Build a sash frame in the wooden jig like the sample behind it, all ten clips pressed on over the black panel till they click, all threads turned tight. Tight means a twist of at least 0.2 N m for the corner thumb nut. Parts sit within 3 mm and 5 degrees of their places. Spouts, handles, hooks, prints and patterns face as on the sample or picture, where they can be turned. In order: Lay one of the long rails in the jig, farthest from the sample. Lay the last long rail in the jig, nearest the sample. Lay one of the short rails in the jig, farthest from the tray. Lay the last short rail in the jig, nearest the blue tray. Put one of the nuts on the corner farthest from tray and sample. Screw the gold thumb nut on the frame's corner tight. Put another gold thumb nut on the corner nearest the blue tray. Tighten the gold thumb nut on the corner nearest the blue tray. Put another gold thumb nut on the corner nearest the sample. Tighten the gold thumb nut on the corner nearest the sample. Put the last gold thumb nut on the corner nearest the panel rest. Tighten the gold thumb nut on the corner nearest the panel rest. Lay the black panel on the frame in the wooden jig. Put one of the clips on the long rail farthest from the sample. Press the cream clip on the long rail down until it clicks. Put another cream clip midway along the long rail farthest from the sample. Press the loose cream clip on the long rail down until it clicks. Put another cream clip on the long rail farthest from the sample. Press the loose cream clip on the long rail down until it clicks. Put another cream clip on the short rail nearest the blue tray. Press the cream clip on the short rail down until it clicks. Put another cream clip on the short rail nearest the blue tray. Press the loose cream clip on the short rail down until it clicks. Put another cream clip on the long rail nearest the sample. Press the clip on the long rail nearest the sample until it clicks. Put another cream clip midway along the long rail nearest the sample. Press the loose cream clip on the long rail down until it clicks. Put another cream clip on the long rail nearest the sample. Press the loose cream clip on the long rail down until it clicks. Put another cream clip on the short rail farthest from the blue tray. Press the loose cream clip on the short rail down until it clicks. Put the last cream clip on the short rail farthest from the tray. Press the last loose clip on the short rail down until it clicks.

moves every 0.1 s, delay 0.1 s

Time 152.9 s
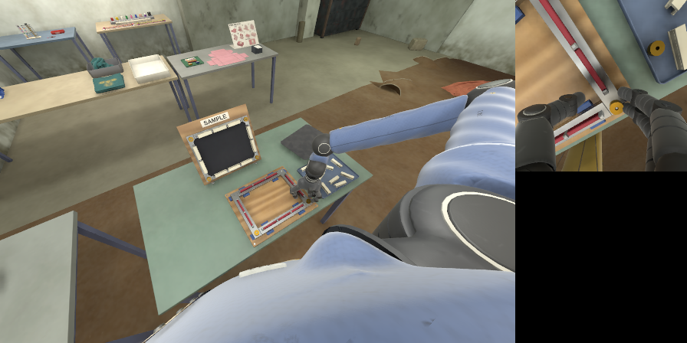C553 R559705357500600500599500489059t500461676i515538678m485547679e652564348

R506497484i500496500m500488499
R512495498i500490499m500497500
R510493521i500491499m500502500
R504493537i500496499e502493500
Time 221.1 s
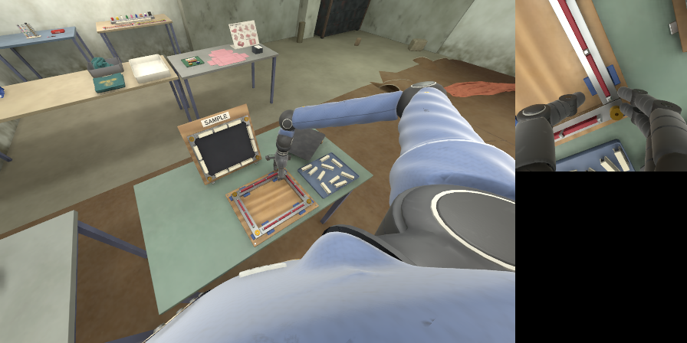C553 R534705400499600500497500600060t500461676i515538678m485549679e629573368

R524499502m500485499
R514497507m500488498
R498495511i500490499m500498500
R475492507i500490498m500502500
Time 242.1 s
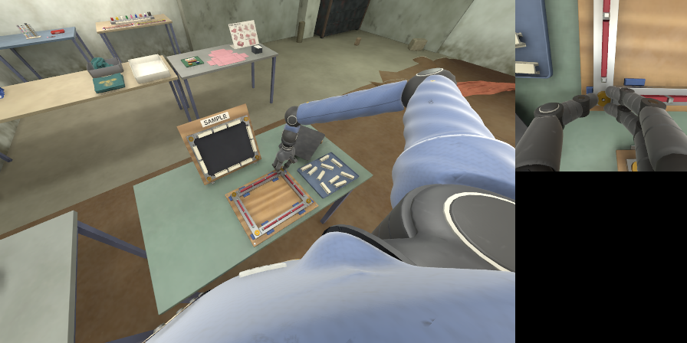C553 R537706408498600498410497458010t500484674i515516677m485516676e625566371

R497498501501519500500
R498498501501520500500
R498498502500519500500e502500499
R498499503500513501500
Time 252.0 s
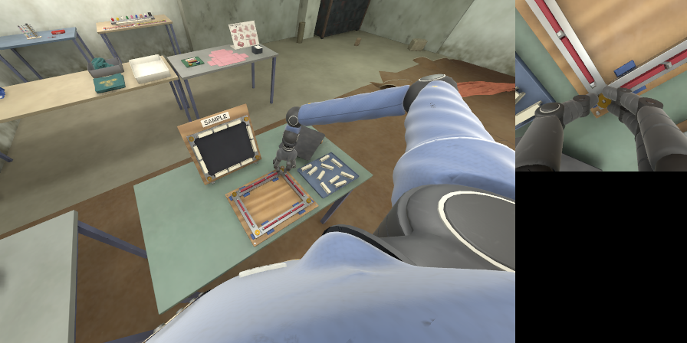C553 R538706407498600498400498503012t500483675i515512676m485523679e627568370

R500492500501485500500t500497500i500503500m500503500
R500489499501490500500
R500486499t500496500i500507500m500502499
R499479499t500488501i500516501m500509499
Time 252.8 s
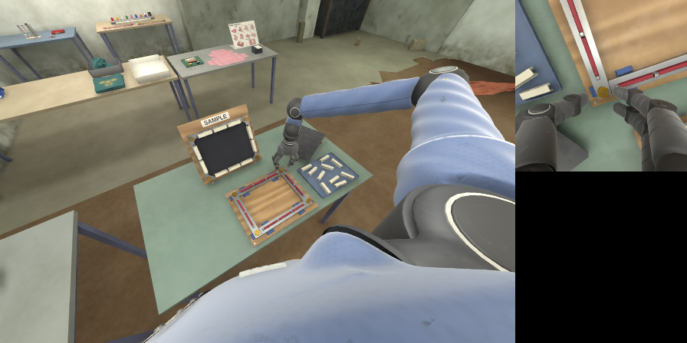C553 R538694408498600499401498486044t500466677i515532677m485534678e630563369

R499497498
hold
hold
hold
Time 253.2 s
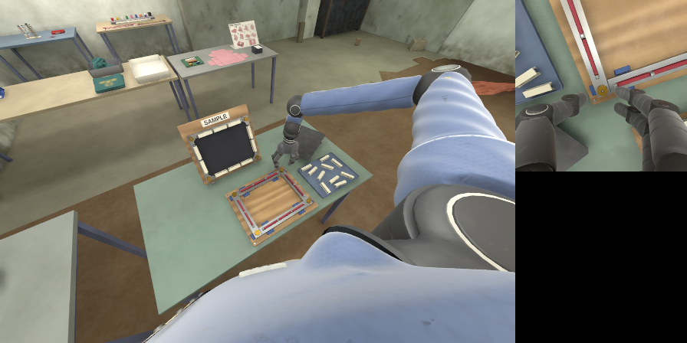C553 R538693407498600498401498486047t500465676i515534678m485534678e630563369

B499499501
B498496503
B497493505
B496490506
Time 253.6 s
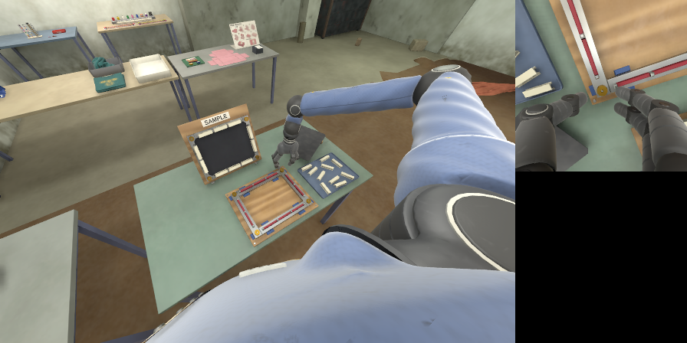C553 R538693407498600498401498486047t500465676i515534678m485534678e631563369

B495488507
B493485509
B492483511
B491480514
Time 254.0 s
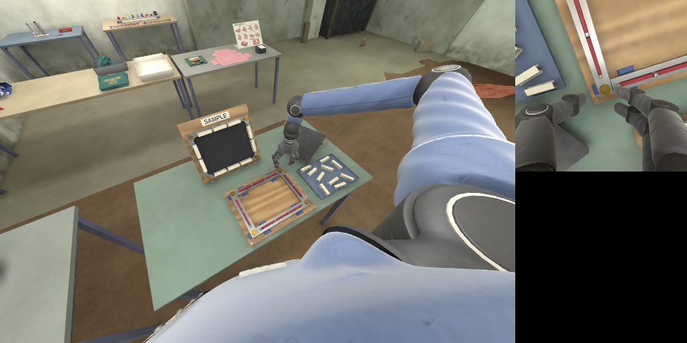C553 R538693407498600498401498486047t500465676i515534678m485534678e631563368

B490477515
B489474516
B488472518
B487470519
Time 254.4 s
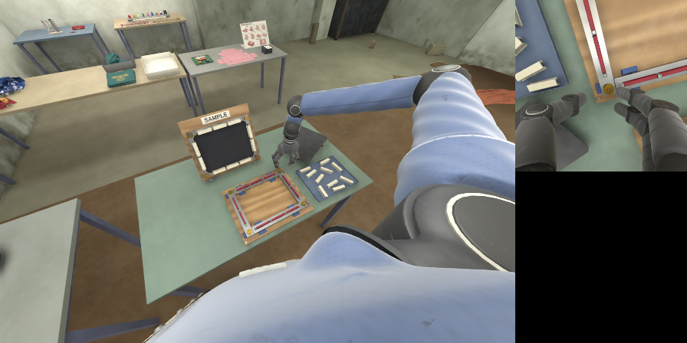C553 R538693407498600498401498486047t500465676i515534678m485534678e631563369

B486468520
B485465522
B484463524
B483462524
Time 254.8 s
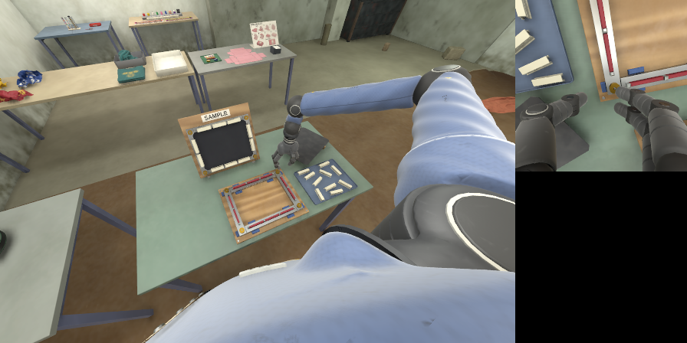C553 R538693407498600498401498486047t500465676i515534678m485534678e631563369

B482460525
B482458527
B482457528
B481455528
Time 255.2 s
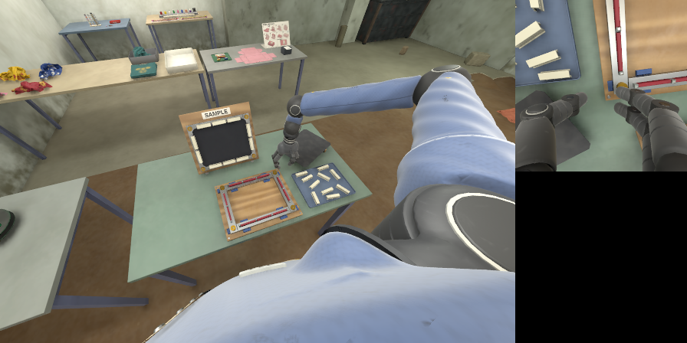C553 R538693408498600498401498486047t500465676i515534678m485534678e630563369

B481455528
B480454530
B479452531
B479451531
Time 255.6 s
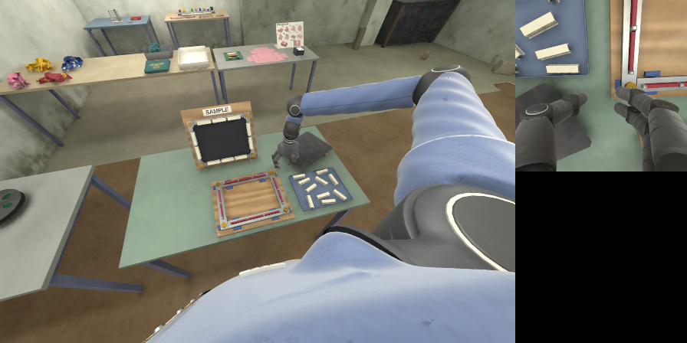C553 R538693407498600498401498486047t500465676i515534678m485534678e630563369

B479451531
B479451531
B480452530
B479451531
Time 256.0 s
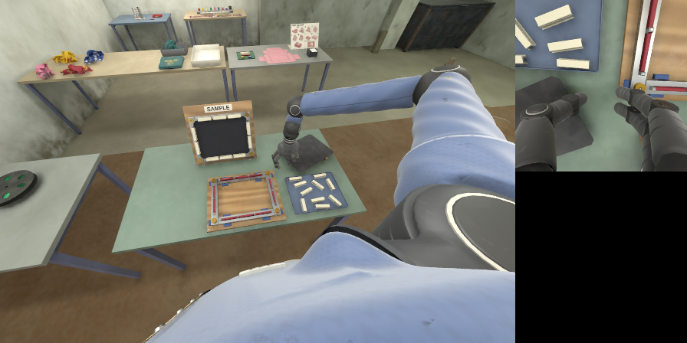C553 R538693408498600498401498486047t500465676i515534678m485534678e630563369

B479451531
B479451531
B480452530
B480452531
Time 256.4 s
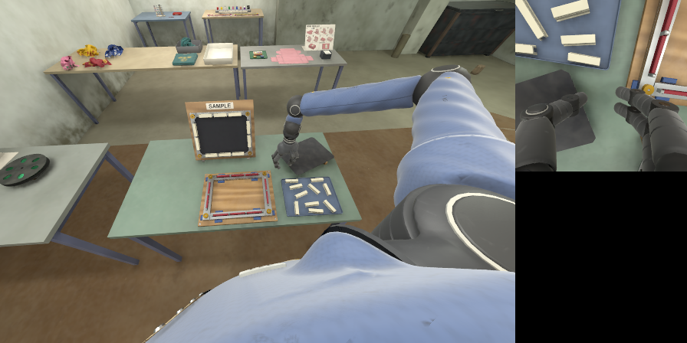C553 R538693408498600498401498486047t500465676i515534678m485534678e630563369

B480454530
B480454529
B481456528
B482457527
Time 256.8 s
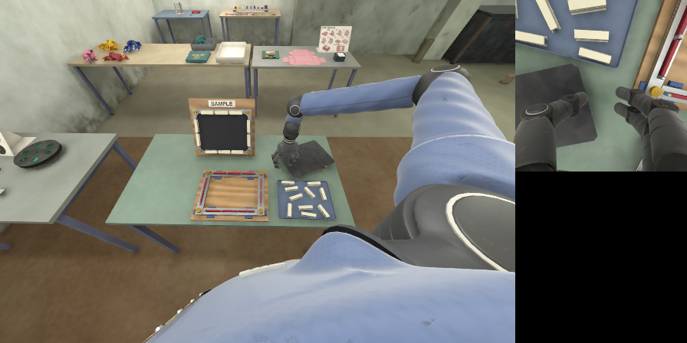C553 R537693407498600498401498486047t500465676i515534678m485534678e630563369

B482458527
B483460525
B484462524
B484464523
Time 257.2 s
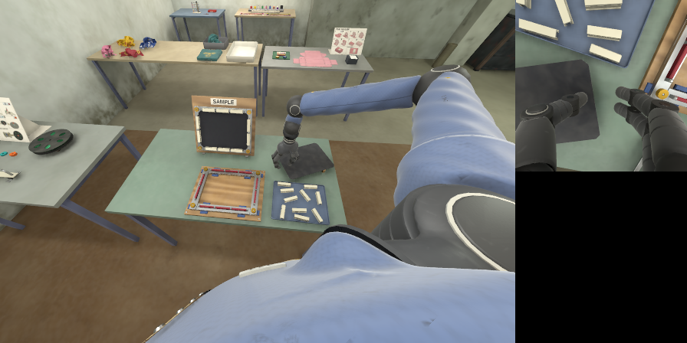C553 R537693407498600498401498486047t500465676i515534678m485534678e630563369

B485466522
B486468521
B487470519
B488472518
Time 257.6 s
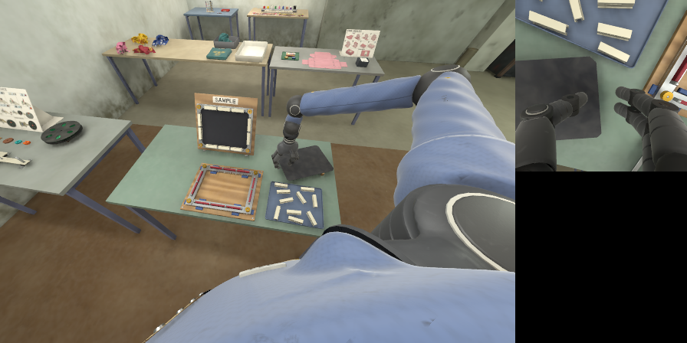C553 R537693407498600498401498486047t500465676i515534678m485534678e630563369

B489475516
B490477515
B491480513
B492482511
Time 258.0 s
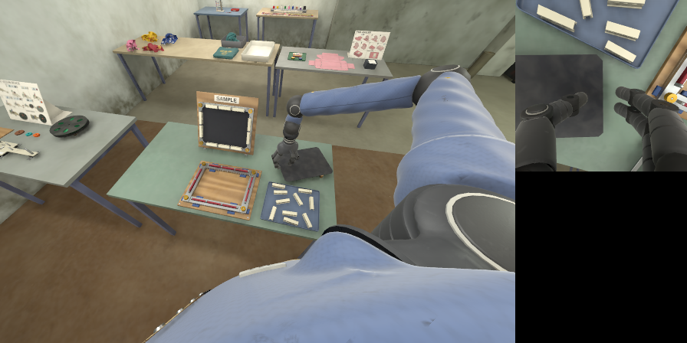C553 R537693407498600498401498486047t500465676i515534678m485534678e630563369

B493485509
B495488508
B496491506
B497494504
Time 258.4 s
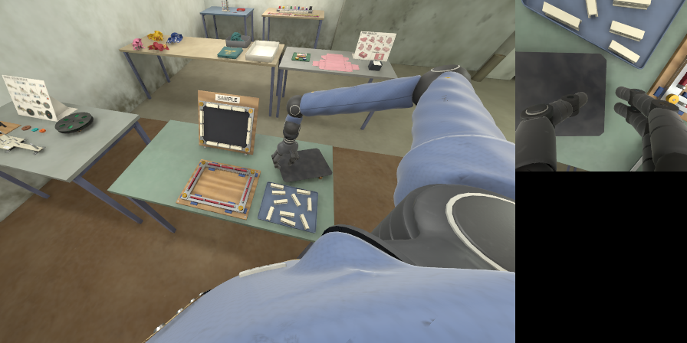C553 R537693407498600498401498486047t500465676i515534678m485534678e629563369

B498496502
hold
hold
hold
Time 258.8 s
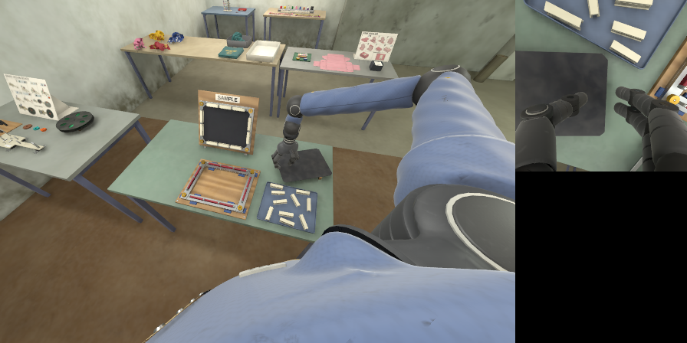C553 R537693407498600498401498486047t500465676i515534678m485534678e630563369

R507499501500500502500t500507500i500492500m500493500
R518500504499500506500t500511500i500488500m500488500
R535501509499500511500t500511500i500489500m500488500
R547501513498499516500t500509498i500493498m500493498
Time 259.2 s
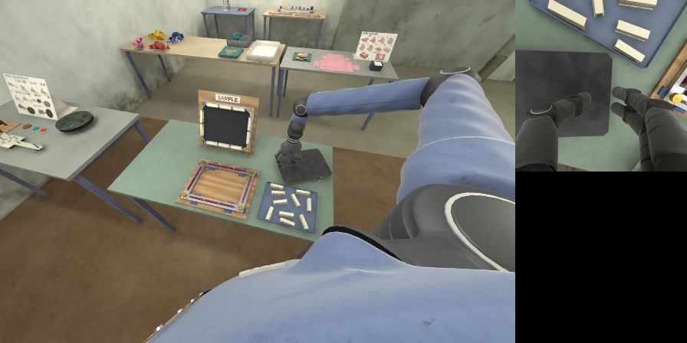C553 R545693409490599497402490486027t500475676i515524678m485525678e640563361

R556499517498499519500t500502500i500497500m500498500
R559499518498499520500t500509497i500492498m500492498e542496458
R561498519497499521500t500520492i500483495m500483495e533497464
R560497519497499521500t500501500i500499500m500499500e524499471
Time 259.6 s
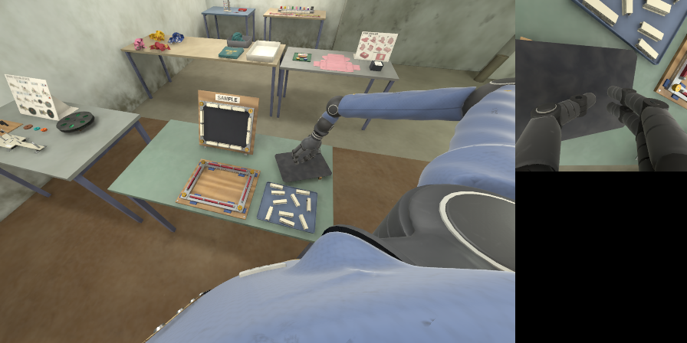C553 R567694417463593492409462486005t500487673i515514676m485515676e656561344

R560497518498500521500t500491504i500507502m500506502e517502480
R559498518498500520500
R559502517497500519500
R556505517497499519500i500502501m500502501
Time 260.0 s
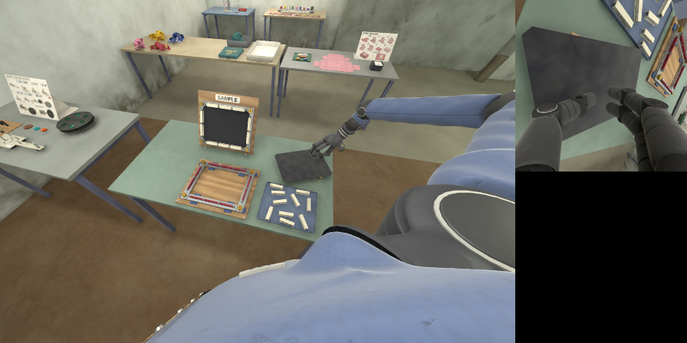C553 R593694425437577489424436488019t500479676i515520677m485520677e660563338

R552511516497499518500
R546515514498500516500
R533513509498500512500
R520508504499500507500
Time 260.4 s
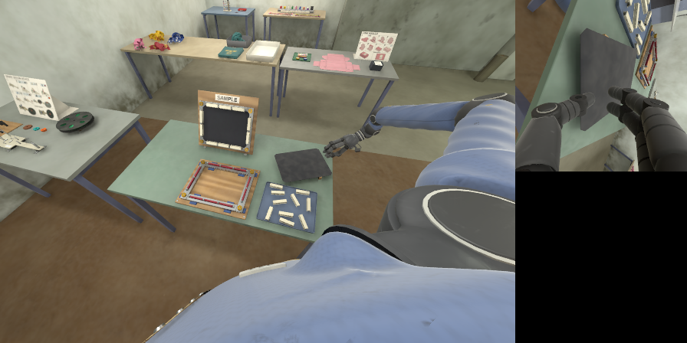C553 R612699431421559486442420490021t500478677i515521678m485521678e651573347

R507503500
R501500498500500500500
hold
hold
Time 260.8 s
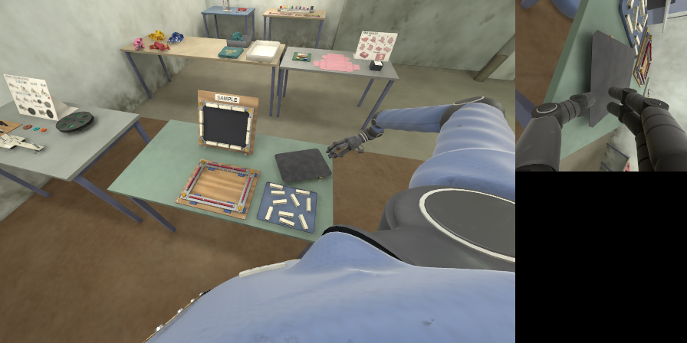C553 R615700431419557485444418490021t500478677i515521678m485521678e649575349

hold
R498499498
R498501497
R498504497
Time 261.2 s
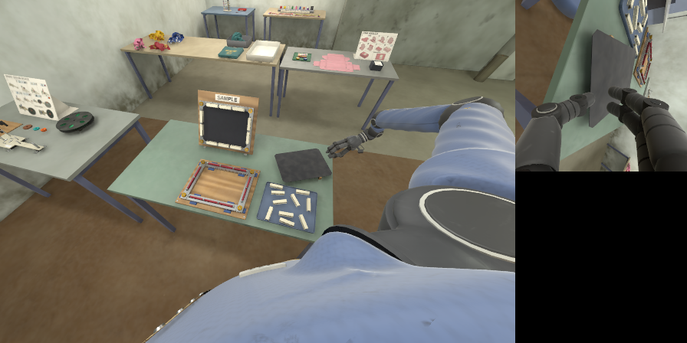C553 R614700431419557485443418490021t500478677i515521678m485521678e649575349

R497510496
R496515496
R495517496
R494516495
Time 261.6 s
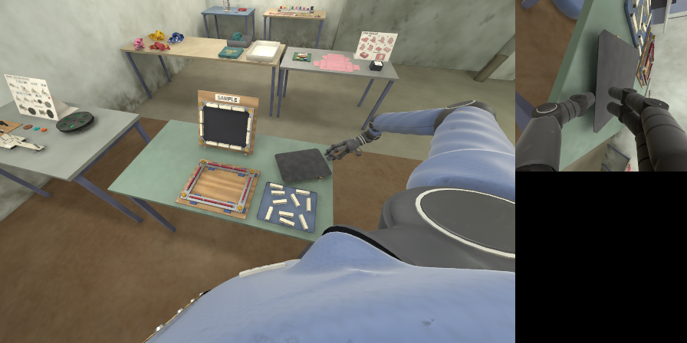C553 R613707430419557485444418490021t500478677i515521678m485521678e647580350

R491511495500501500500
R487504495
R486500495
R485498495t500499500
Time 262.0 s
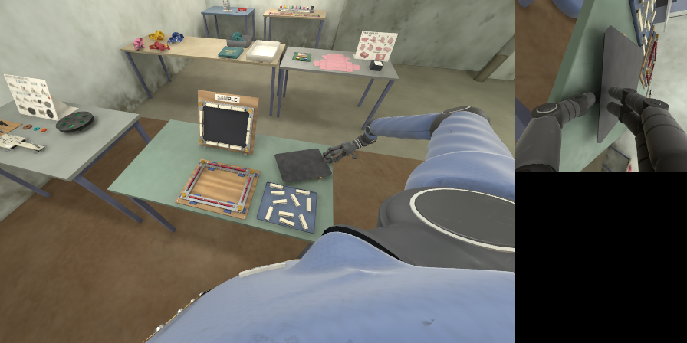C553 R608710429419557486444418490020t500478676i515521678m485521678e647582349

R486498496
R490499497
R493498498
hold
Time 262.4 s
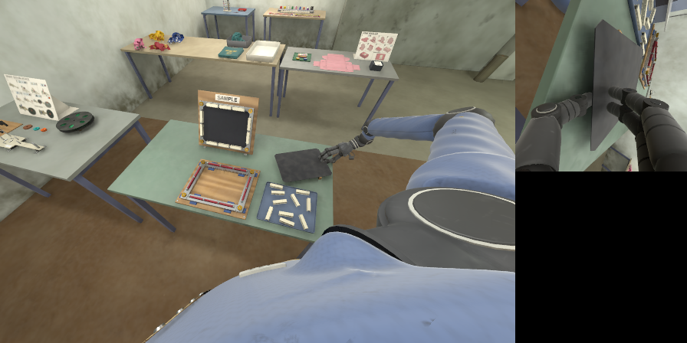C553 R604710428419557486443418490021t500478676i515521678m485521678e649582348

hold
hold
Rt500504500i500495500m500495500
hold
Rt500504500i500494500m500495500
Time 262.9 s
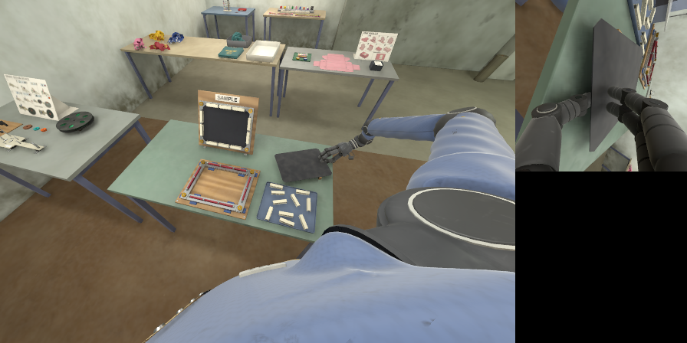C553 R604710428419557486444418490015t500481676i515518678m485518678e649582347

Rt500504500i500494500m500495500
Rt500504500i500494500m500495500
Rt500504500i500494500m500495500
Rt500499500i500499499m500494500
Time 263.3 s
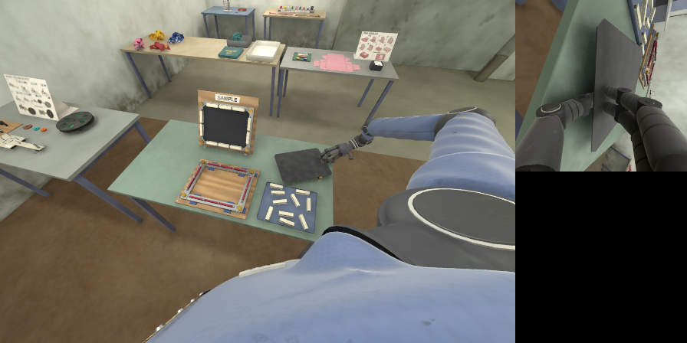C553 R604710428419557486444418490007t500484677i515513679m485513679e649582347

Rt500504498i500495498m500496498
R499499498t500514494i500489495m500491495
Rt500522490i500484493m500485493
Rt500523489i500482492m500483492
hold
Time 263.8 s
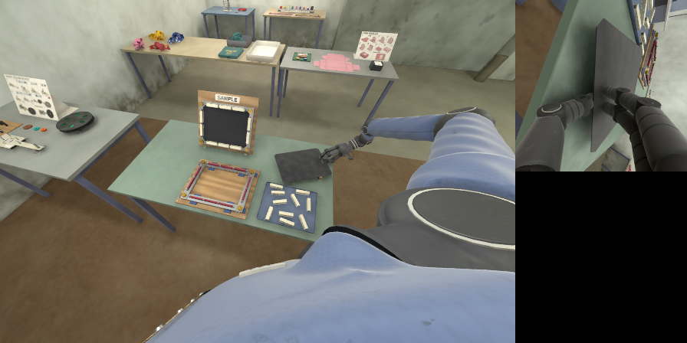C553 R604710428419556486444417491003t500486676i515511678m485511678e648582348

Ri500481492
hold
hold
R500492498
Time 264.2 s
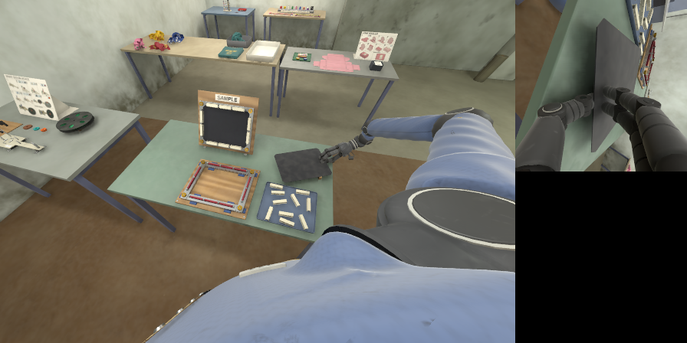C553 R604710428418556485445417491002t500487676i515511678m485511678e648583348

R500483498
R499470498
R497460498
R492454497e513473494
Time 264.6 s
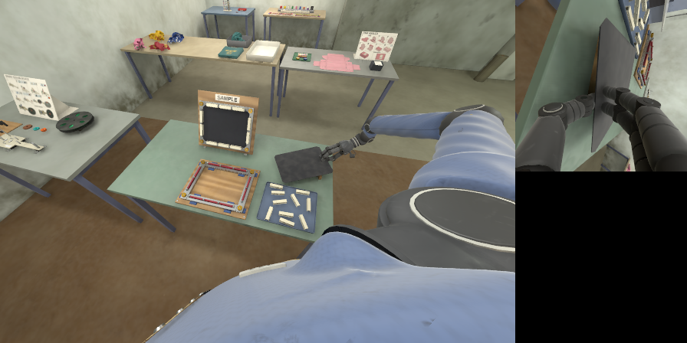C553 R604702428419556486444417491000t500489675i515511678m485510677e653575344

R486452496
R481453495t500517492i500481491m500484492
R477454494
R473456494
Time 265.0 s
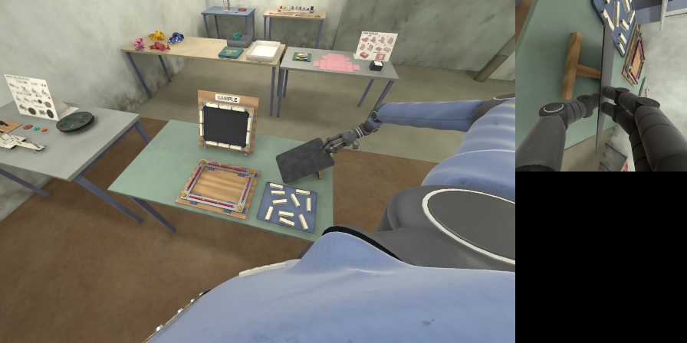C553 R598682427419557486443418490000t500491674i515510678m485510677e661564337

R471458493
R472460493t500514493m500483492
R475461494
R480462495
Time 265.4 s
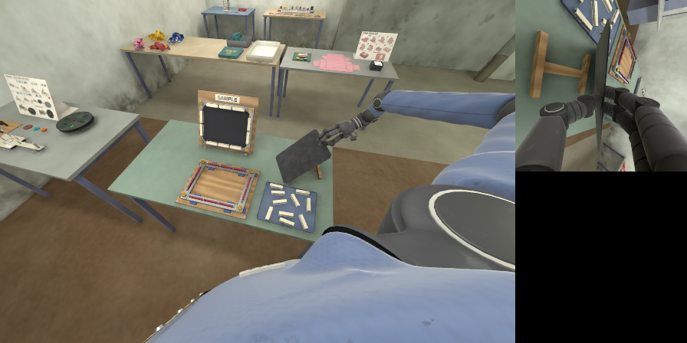C553 R586665425420558486443418490000t500492673i515510678m485510677e665559331

R484464494
R478465491500501501500
R468468486500503501500t500513494i500481490m500482491
R454475480500505501500
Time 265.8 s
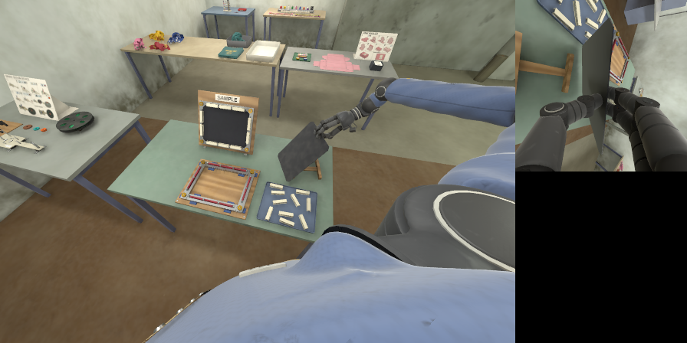C553 R577651423419558487443418491000t500492673i515510678m485510678e669556325

R445482477500506501500
R439489475500507501500
R438495475500507501500
R438498475500507501500
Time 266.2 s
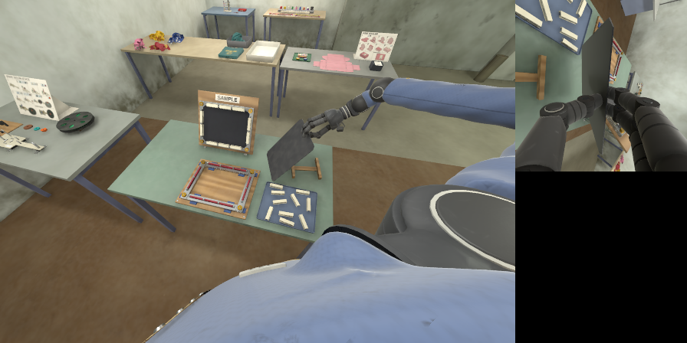C553 R554645414419558494442419496000t500492673i515510678m485510678e672555321

R437498475500507501500
R437499474500507501500t500512494m500481490
R437499474500507501500e491505516
R437499474500507501500e488506520
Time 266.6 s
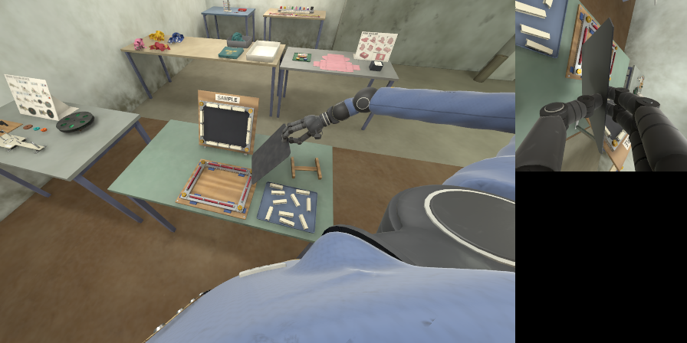C553 R528645405419558502442419502000t500492673i515510678m485510677e669557326

R436499474501507501500e485508523
R437500474501506501500e482511526
R436499474500507501500e478512530
R436500474500507501500t500512495i500481490e472515534
